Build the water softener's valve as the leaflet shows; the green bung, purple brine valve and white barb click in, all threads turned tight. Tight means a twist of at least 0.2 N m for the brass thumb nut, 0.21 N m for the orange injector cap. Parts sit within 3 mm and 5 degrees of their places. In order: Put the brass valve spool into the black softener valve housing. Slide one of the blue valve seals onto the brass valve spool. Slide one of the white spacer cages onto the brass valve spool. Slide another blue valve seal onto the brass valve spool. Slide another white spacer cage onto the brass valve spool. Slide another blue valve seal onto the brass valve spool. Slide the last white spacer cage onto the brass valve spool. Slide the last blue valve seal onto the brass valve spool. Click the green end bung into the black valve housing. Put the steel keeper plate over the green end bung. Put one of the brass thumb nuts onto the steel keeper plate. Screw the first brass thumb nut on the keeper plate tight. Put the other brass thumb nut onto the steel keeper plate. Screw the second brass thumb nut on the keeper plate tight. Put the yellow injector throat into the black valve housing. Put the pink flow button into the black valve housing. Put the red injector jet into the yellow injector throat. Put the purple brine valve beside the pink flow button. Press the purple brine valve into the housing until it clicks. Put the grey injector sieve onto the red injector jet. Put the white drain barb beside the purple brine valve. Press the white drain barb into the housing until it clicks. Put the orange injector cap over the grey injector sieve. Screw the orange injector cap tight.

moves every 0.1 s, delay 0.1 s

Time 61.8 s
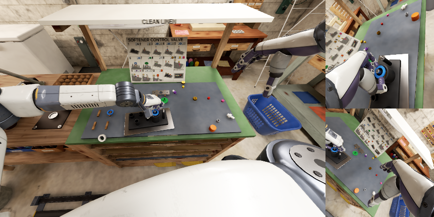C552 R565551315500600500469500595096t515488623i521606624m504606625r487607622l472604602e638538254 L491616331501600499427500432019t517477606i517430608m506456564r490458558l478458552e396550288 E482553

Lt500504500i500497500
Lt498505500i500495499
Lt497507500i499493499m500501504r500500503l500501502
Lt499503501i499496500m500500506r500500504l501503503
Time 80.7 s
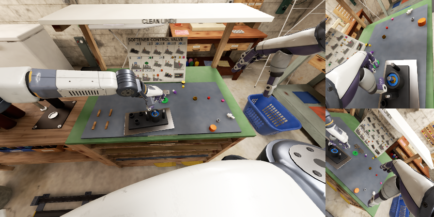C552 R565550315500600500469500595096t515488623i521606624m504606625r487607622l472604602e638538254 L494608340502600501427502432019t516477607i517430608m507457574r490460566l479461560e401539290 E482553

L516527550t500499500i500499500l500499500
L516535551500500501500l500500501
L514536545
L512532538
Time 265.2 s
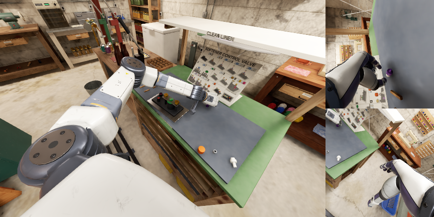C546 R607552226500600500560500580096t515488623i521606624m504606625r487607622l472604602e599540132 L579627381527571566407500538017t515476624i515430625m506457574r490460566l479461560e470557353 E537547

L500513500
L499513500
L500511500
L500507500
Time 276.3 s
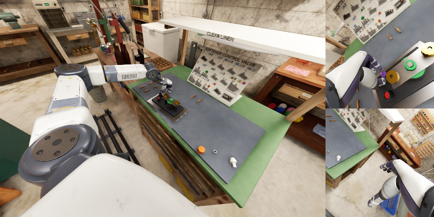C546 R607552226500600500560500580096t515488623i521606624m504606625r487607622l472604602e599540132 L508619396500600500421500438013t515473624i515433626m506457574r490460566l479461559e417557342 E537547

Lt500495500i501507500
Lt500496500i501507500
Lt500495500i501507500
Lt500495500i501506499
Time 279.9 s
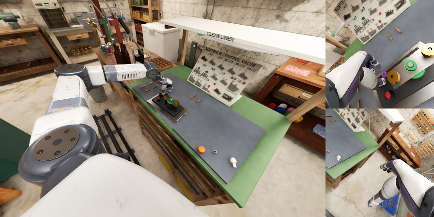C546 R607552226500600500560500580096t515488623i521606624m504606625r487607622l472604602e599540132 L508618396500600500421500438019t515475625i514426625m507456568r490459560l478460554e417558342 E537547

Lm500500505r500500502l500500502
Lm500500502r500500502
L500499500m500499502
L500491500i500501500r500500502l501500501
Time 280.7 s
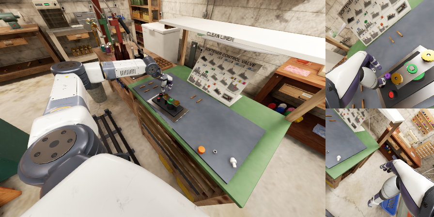C546 R607552226500600500560500580096t515488623i521606624m504606625r487607622l472604602e599540132 L508610396500600500421500438014t515474625i515432625m507456574r490459566l479460559e417555341 E537547

L516473474501501501500
L525481460502502501500
L532486450502503502500
L535492444502503502500
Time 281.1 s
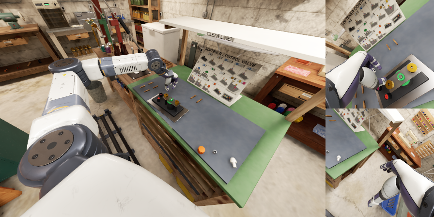C546 R607552226500600500560500580096t515488623i521606624m504606625r487607622l472604602e599540132 L515601384499600502420500440014t515474625i515432625m507456574r490459566l479460559e417553342 E537547

L536497442502503502500e522494511
L536504443502503502500
L535510443502503502500
L534517444502503502500
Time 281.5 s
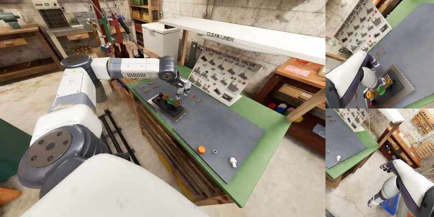C546 R607552226500600500560500580096t515488623i521606624m504606625r487607622l472604602e599540132 L529600362496600505418500443014t515474625i515432625m507456574r490459566l479460559e426551346 E537547

L534521444502503502500
L534523445502503502500e552507513
L534524446502503501500e558509509
L534524446503503501500e561513506
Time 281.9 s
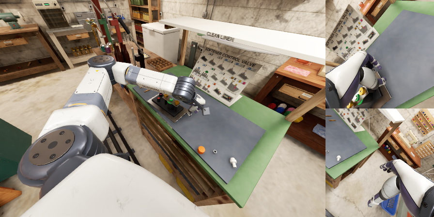C546 R607552226500600500560500580096t515488623i521606624m504606625r487607622l472604602e599540132 L541607342494599508416500446014t515474625i515432625m507456574r490459566l479460559e444554352 E537547

L534526445502504501500e566518500
L533527446502503502500e568518495
L532527448502503502500e566519490
L529524452503503501500e560519486
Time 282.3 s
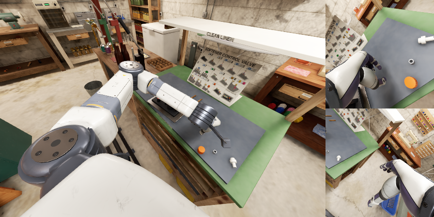C546 R607552226500600500560500580096t515488623i521606624m504606625r487607622l472604602e599540132 L556618318492599512414500450014t515474625i515432625m507456574r490459566l479460559e469560352 E537547

L525520459e550516484
L518515470501501500500e536513486
L511510481501501500500
L505506491
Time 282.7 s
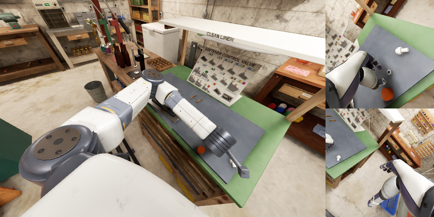C546 R607552226500600500560500580096t515488623i521606624m504606625r487607622l472604602e599540132 L565626304492599515412500452014t515474625i515432625m507456574r490459566l479460559e489566347 E537547

hold
hold
hold
hold
L501505500
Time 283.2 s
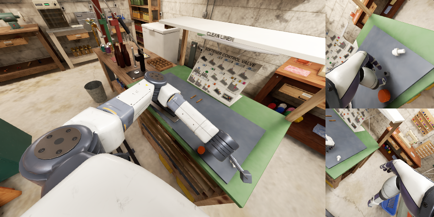C546 R607552226500600500560500580096t515488623i521606624m504606625r487607622l472604602e599540132 L566627302492598515412500452014t515474625i515432625m507456574r490459566l479460559e492568345 E537547

L501511500
L501515500
L500513500
L500508499
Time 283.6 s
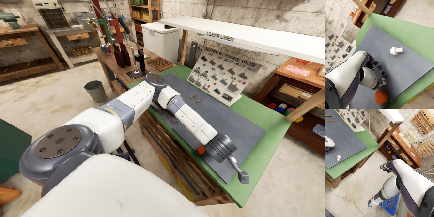C546 R607552226500600500560500580096t515488623i521606624m504606625r487607622l472604602e599540132 L566631302492598515412500452014t515474625i515432625m507456574r490459566l479460559e492570345 E537547

hold
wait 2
Lt500494500i500504500
hold
Li500504500
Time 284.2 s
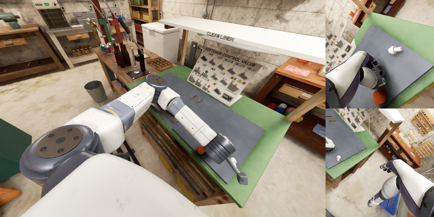C546 R607552226500600500560500580096t515488623i521606624m504606625r487607622l472604602e599540132 L566632302492598515412500452013t515473625i515433625m507456574r490459566l479460559e492571345 E537547

Lt500495500i500504500
Lt500495500i500504500
Lt500495500i500504500
Lt500498499i500502499
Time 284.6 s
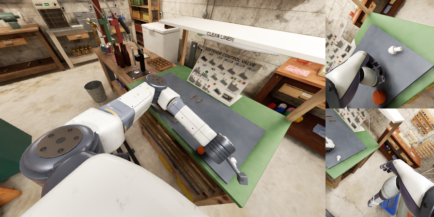C546 R607552226500600500560500580096t515488623i521606624m504606625r487607622l472604602e599540132 L566632302492598515412500452004t515466625i515438626m507456574r490459566l479460559e492571345 E537547

Lt500494498i501506498m500500498r500500498l500500499
L500497501t500493497i501507498m500500497r500500497l500500497
L500490501t501492497
L497483504500499500500i501507498m500500497r500500497
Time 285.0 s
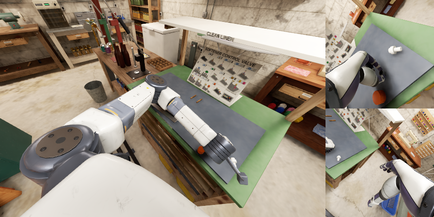C546 R607552226500600500560500580096t515488623i521606624m504606625r487607622l472604602e599540132 L566632302492598515412500452003t515465625i515439625m507456573r490459565l479460558e492571345 E537547

L492480510500497500500t501493498m500500497r500500497l500500498
L483477522500494500500m500500497l500499498e479482511
L472475534500490500500m500500497r500500497l500499498e465479515
L465472545500487500500e453479516
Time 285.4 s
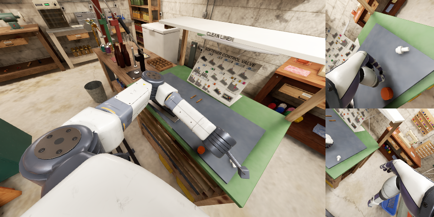C546 R607552226500600500560500580096t515488623i521606624m504606625r487607622l472604602e599540132 L563625306491598515414500449003t515465624i515439625m507456569r490460561l479460555e488567347 E537547

L460472549500486501500m500500497r500499497l500499498e446481514
L459471551500486501500e443481510
L459472551500486500500e440482506
L459473551500485500500e441483502
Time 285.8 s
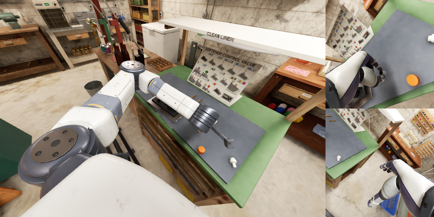C546 R607552226500600500560500580096t515488623i521606624m504606625r487607622l472604602e599540132 L548614325489598513425500434003t515465624i515439625m507456566r490459558l478459553e468559353 E537547

L458475551500485501500e444485498
L458475552500485501500e447487493
L458477553500485500500e448490490
L457481554500485500500e450493488
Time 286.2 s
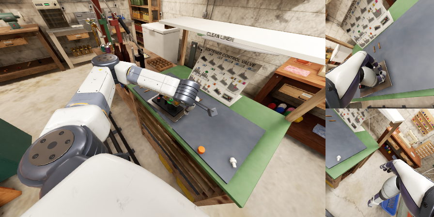C546 R607552226500600500560500580096t515488623i521606624m504606625r487607622l472604602e599540132 L531603345486599510439500421003t515465624i515439625m507456566r490459558l478459552e445553352 E537547

Re500499500 L456486555500485500500e456495485
L456494555501484501500e461497486
L456502555501484501500
L458511553501485500500
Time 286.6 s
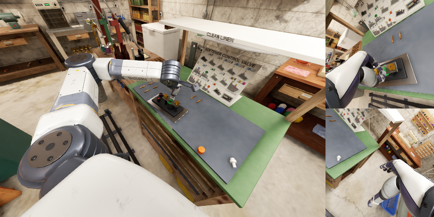C546 R607552226500600500560500580096t515488623i521606624m504606625r487607622l472604602e599540132 L514598366485599507457500410003t515465624i515439625m507456566r490459558l478459552e427550347 E537547

L461522548500486500500
L467531539500489500500
L476536529501492501500
L486534517501495500500
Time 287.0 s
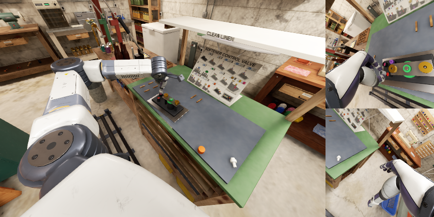C546 R607551226500600500560500580096t515488623i521606624m504606625r487607622l472604602e599540132 L498604385484599504475499403003t515465624i515439625m507456566r490459558l478459552e418553342 E537547

L494528508
L498518502
L500509500
hold
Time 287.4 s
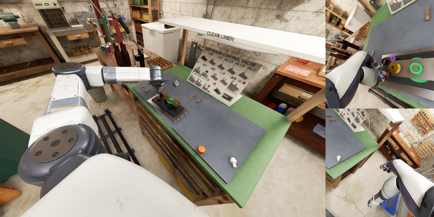C546 R607552226500600500560500580096t515488623i521606624m504606625r487607622l472604602e599540132 L494616390483599503480500402003t515465624i515439625m507456566r490459558l478459552e417556342 E537547

hold
hold
L501500499502500500500
L501501498504500500500
L500503498504500500500
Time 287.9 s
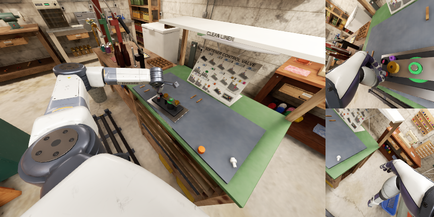C546 R607552226500600500560500580096t515488623i521606624m504606625r487607622l472604602e599540132 L495616390483599504479501402003t515465624i515439625m507456566r490459558l478459552e417557342 E537547

L500505498503500500500
L500506499
L500506500501500500500e502498501
L500504500
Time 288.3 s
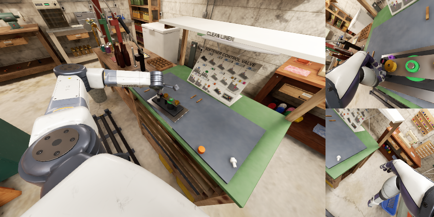C546 R607552226500600500560500580096t515488623i521606624m504606625r487607622l472604602e599540132 L495618389483598509479505402003t515465624i515439625m507456566r490459558l478459552e417557342 E537547

hold
hold
hold
Lt501495499i501505499m500500499r499499499
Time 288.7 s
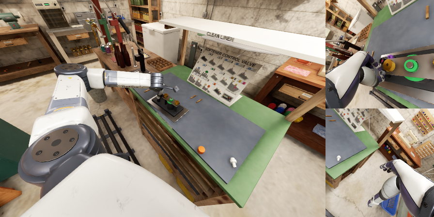C546 R607552226500600500560500580096t515488623i521606624m504606625r487607622l472604602e599540132 L495619389483598509480506402003t515465624i515439625m507456566r490459558l478459552e417557342 E537547

Lt500498500i500502500r500499500
Lt500501500i500499500m500500501r500501500
Lt500503500i500497500m500500501r500501500
Lt500505500i500495500
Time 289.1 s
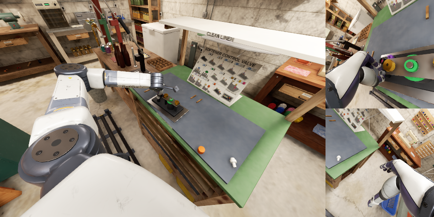C546 R607552226500600500560500580096t515488623i521606624m504606625r487607622l472604602e599540132 L495619389483598509480506402004t515466625i515438626m507456565r490458558l478459552e417557342 E537547

Li500496500
Lt500504500i499498500m500500502r500500502l500501502
hold
L500498500r500501506l501502503
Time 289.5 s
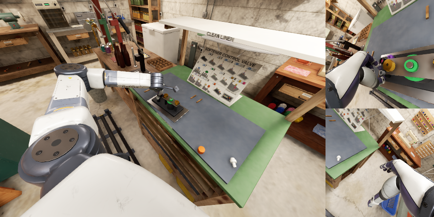C546 R607552226500600500560500580096t515488623i521606624m504606625r487607622l472604602e599540132 L495619389483598509480506402011t515471624i515434626m507456566r490459558l478459553e417557342 E537547

L500490500t500501500m499500502l501501503
L501480500r500500504l501501503
L504472496500502501500m499500502r500500502l500501502
L510468489500505502500m500500502r500500502l500500502
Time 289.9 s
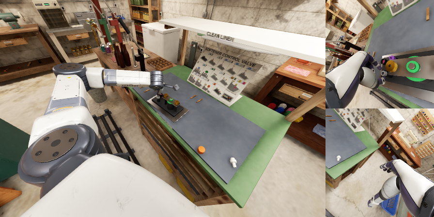C546 R607552226500600500560500580096t515488623i521606624m504606625r487607622l472604602e599540132 L495616389483598509480506402013t515472624i515433626m506456569r490460564l479461557e417556341 E537547

L521467477501510504500m500500502l500500502
L531469466501514506500m500500502
L540476456502519507500m500500502e528491513
L545484450502521508500m500500502e534491516
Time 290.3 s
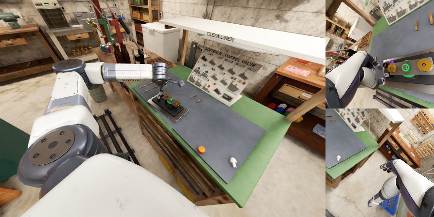C546 R607552226500600500560500580096t515488623i521606624m504606625r487607622l472604602e599540132 L500605383481597512471506405013t515472624i515433626m506456570r490460566l479461559e420554343 E537547

Re500500500 L546493448503522508500m500500502e541492516
L547498447504522508500m500500502e549494516
L546504447504523508500m500500502e552498514
L546508448505522508500e557499512
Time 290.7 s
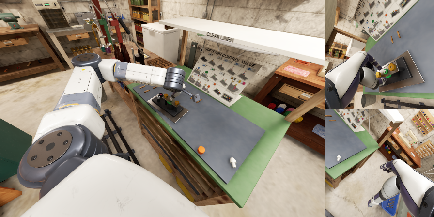C546 R607552226500600500560500580096t515488623i521606624m504606625r487607622l472604602e599540132 L519599362475594524441505419013t515472624i515433626m506457573r490460566l479461559e435551350 E537547

L545513448505522507500e560502508
L544515448506522506500e564504503
Re499499500 L544518448506522505500e565506498
L544518448507522505500e565507495
